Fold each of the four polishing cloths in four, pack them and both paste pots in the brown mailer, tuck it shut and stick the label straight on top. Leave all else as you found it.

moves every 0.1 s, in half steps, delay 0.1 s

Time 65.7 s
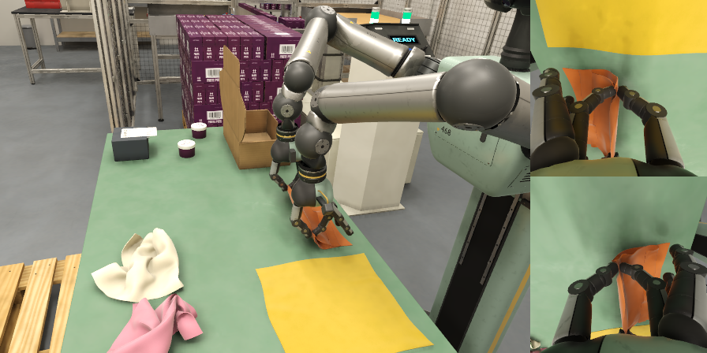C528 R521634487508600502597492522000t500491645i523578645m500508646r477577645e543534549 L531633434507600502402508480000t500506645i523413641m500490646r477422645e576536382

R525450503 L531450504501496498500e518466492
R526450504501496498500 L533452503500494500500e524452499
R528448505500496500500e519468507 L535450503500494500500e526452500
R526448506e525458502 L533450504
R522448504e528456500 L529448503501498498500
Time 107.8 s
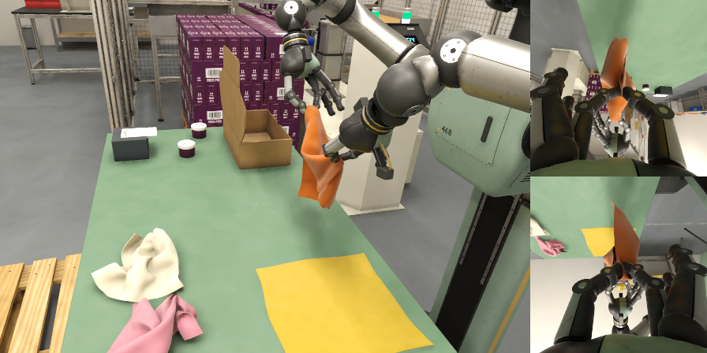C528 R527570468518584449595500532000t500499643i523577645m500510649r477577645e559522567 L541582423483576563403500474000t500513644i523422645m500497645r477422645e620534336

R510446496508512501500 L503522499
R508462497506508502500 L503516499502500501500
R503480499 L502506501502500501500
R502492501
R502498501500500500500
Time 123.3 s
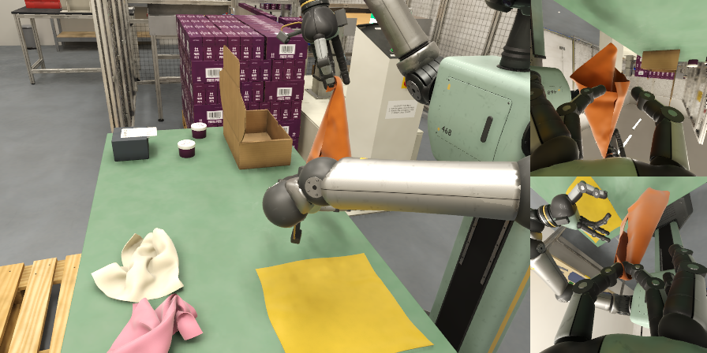C528 R536552456527590464533526591000t500499643i523577645m500510649r477577645e568500545 L528606435529532590405500530037t500528645i523398629m500473646r477397629e591562349

L519508533525494493500
L519504533519494495500
L515500532514496497500
L514498536
L513498538503500499500
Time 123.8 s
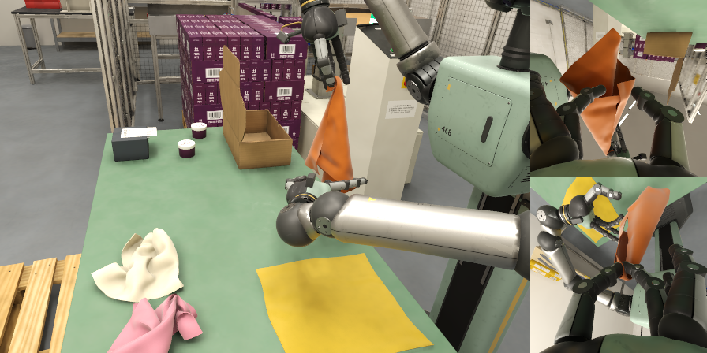C528 R536552456527590464533526591000t500499643i523577645m500510649r477577645e568500545 L532606443526515595403500526037t500528645i523398629m500473646r477397629e594575347

L509496532
L506496522
hold
hold
hold
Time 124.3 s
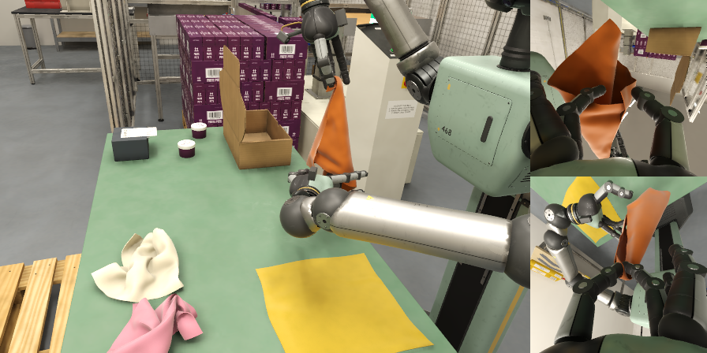C528 R536552457527589464533526591000t500499643i523577645m500510649r477577645e568500545 L534606450526514596404500526037t500528645i523398629m500473646r477397629e593577348

hold
hold
hold
hold
hold
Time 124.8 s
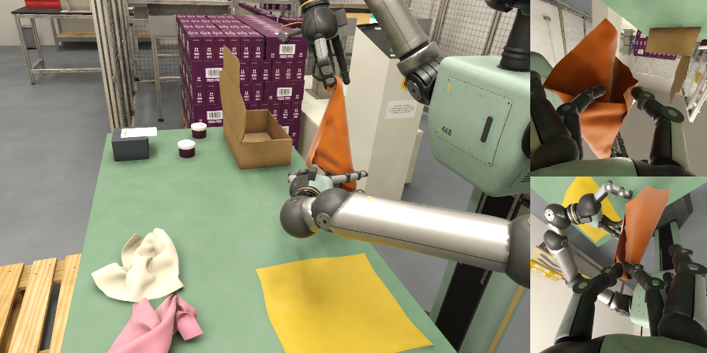C528 R536552456527590464533526591000t500499643i523577645m500510649r477577645e568500545 L534606450526514596403500526037t500528645i523398629m500473646r477397629e593577348

hold
hold
hold
hold
hold
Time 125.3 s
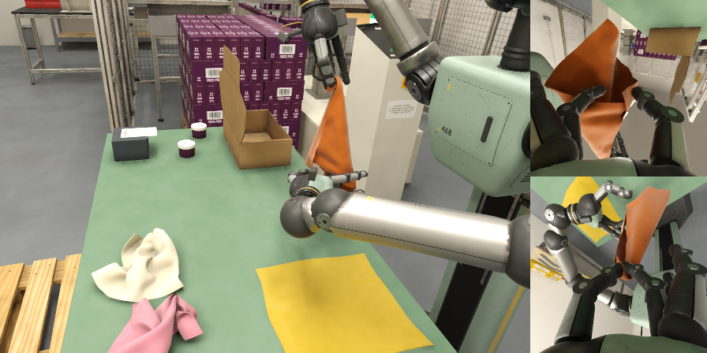C528 R536552456527590464533526591000t500499643i523577645m500510649r477577645e568500545 L534606449526514596403500526037t500528645i523398629m500473646r477397629e593577348

hold
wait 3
L498496506t500498500m500501500
L494492510t500495500m500504500
L493490512t500494500m500505500
L493492512t500494500
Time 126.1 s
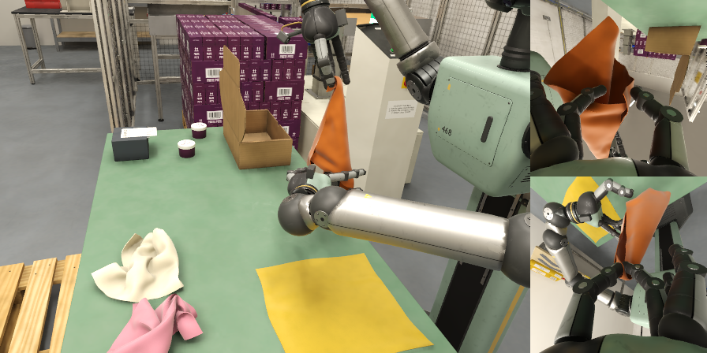C528 R536552456527590464533526591000t500499643i523577645m500510649r477577645e568500545 L533605451526514596403500526033t500526645i523398629m500475646r477397629e592577349

L497494507t500494500m500505500
Lt500494500m500505500
Lt500494500
L502498501t500494500m500505500
Lt500494500m500505500
